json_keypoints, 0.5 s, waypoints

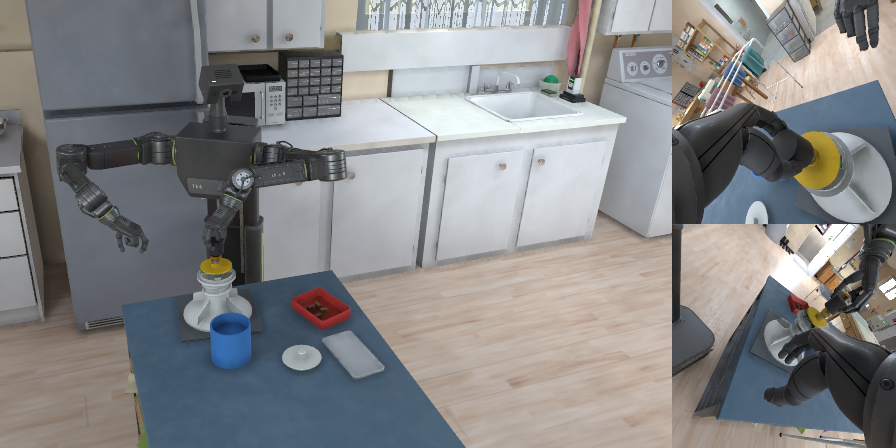R 506 -151 202, 0 0 -100, -17 98 0, 44, tips 13 11 105, 20 68 105, 6 68 105, -8 33 56, -18 33 50. L 516 117 257, -1 0 -100, -88 48 1, 36, tips 13 -15 104, 20 -64 105, 4 -64 105, -8 -36 47, -18 -35 43. Base. Camera 2196 637 1202, -89 -9 -45, -12 99 4
{"right": {"points": [505.7, -150.7, 322.2, 511.2, -182.2, 202.2, 500.0, -119.2, 202.2], "thumb": [12.6, 11.1, 104.7], "index": [19.8, 67.5, 105.1], "middle": [5.8, 68.0, 105.4], "ring": [-8.4, 33.4, 55.7], "little": [-18.0, 32.8, 49.8]}, "left": {"points": [517.0, 117.4, 377.2, 491.5, 131.1, 257.4, 540.6, 103.9, 257.0], "thumb": [12.6, -15.3, 104.4], "index": [20.1, -64.4, 105.3], "middle": [4.4, -63.5, 105.0], "ring": [-8.2, -35.8, 47.1], "little": [-18.5, -35.3, 42.9]}, "base": [0.0, 0.0, 0.000]}

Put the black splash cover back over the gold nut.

{"right": {"points": [505.0, -150.0, 322.7, 510.5, -181.3, 202.7, 499.3, -118.5, 202.7], "thumb": [12.6, 11.5, 104.6], "index": [19.8, 67.6, 105.1], "ring": [-8.4, 33.3, 55.7], "little": [-17.9, 32.9, 49.5]}, "left": {"points": [518.9, 115.1, 374.6, 500.8, 124.5, 254.6, 536.7, 104.7, 254.6], "thumb": [15.7, -43.2, 96.4], "index": [18.0, -48.4, 102.3], "middle": [4.7, -50.6, 101.0], "ring": [-8.3, -35.9, 46.8], "little": [-18.2, -35.2, 43.1]}, "base": [-0.1, -0.2, 0.000]}
